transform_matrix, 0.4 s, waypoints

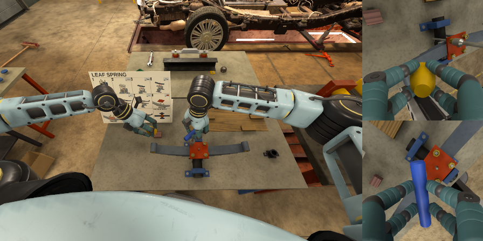R 391 15 286, 0 0 -100, -65 -76 0, 11, tips 18 -17 131, 19 11 130, -19 15 131, -19 -13 130. L 365 194 268, 6 -47 -88, -2 -88 47, 6, tips 19 11 130, 19 -12 129, -19 -11 130, -19 11 129. Base. Head 12 57. Camera 123 16 774, 53 11 -84, 20 -98 0
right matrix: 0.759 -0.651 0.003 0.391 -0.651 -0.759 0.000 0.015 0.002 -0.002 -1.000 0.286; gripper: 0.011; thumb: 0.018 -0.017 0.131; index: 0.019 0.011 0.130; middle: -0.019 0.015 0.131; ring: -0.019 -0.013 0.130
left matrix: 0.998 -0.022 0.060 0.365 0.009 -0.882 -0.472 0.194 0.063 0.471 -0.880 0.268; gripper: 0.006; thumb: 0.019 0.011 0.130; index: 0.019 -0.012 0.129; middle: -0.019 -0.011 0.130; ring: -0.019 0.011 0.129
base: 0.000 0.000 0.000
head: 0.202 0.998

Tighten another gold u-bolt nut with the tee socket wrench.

right matrix: 0.554 -0.832 0.001 0.391 -0.832 -0.554 -0.006 0.017 0.005 0.002 -1.000 0.276; gripper: 0.001; thumb: 0.018 0.012 0.115; index: 0.020 -0.023 0.108; middle: -0.018 -0.027 0.098; ring: -0.018 0.021 0.107
left matrix: 0.997 -0.033 0.064 0.365 0.001 -0.884 -0.468 0.194 0.072 0.467 -0.881 0.268; gripper: 0.000; thumb: 0.017 -0.012 0.117; index: 0.022 0.024 0.103; middle: -0.016 0.025 0.103; ring: -0.015 -0.024 0.104
head: 0.199 0.998
